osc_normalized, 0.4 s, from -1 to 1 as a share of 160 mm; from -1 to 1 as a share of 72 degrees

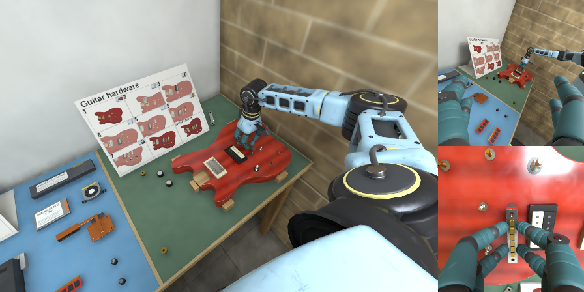R 463 -452 87, 0 0 -100, 0 100 0, 9, tips 19 -11 131, 19 14 132, -19 15 131, -19 -10 131. L 352 363 359, 36 -92 -14, -85 -38 37, 112, tips 19 66 131, 19 -66 131, -19 -66 131, -19 66 131. Base. Head -38 49. Camera 114 -48 664, 52 -40 -75, -61 -79 0

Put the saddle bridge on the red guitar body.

[0.001, 0.005, -0.022, 0.000, 0.001, -0.007, 1.00, 0.000, 0.000, 0.000, 0.000, 0.000, 0.000, 0.000, 0.000, 0.000, 0.000, 0.000, 0.000, 0.000, 0.000, 0.000, 0.000, 0.000, 0.000, -1.00, 0.000, 0.000, 0.000, 0.000, 0.000, 0.000, 0.000, 0.000, 0.000, 0.000, 0.000, 0.000, 0.000, 0.000, 0.000, 0.000, 0.000]
